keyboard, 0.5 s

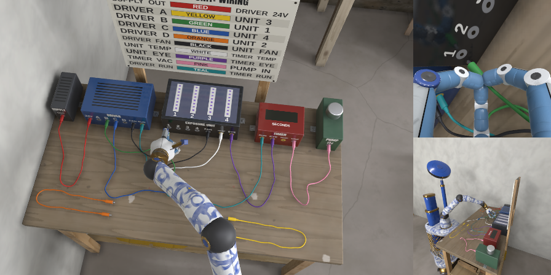R -142 1428 644, 7 69 72, -7 73 -68, 1, tips 0 -7 130, 9 4 133, -9 3 133. Base. Camera 1478, 0 91 42, 100 0 0

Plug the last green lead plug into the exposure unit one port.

> d1 r1 w14 x1
